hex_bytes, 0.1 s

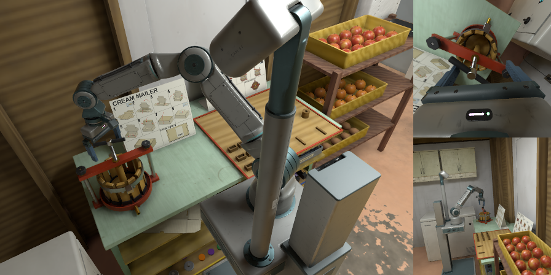R -389 713 754, -1 100 0, -49 0 -87, 110. Base. Camera 1005, -3 67 74, 100 5 0

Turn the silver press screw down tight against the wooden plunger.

8378DE80580A801763000800800800
